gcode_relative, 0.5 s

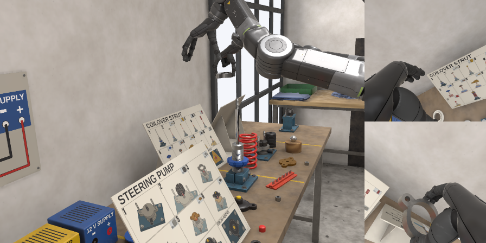R 663 -370 400, 0 0 -100, 99 -12 0, 69, tips 15 5 125, 23 89 125, 7 89 125, -10 43 55, -22 42 51. L 615 46 501, 0 1 -100, -100 0 0, 96, tips 15 12 123, 21 -106 124, 4 -106 125, -13 -107 122, -28 -104 102. Base. Camera 170 1220 567, 41 -88 -23, -91 -41 -5

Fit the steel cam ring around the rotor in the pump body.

T1 G91 G1 X0.2 Y2.1 Z0.4 A-0.2 B0.0 C0.0 S54.6
T2 G91 G1 X0.3 Y2.2 Z-0.3 A-0.2 B0.0 C0.0 S96.0
M100 (base) -4.8 -24.5 -4.5
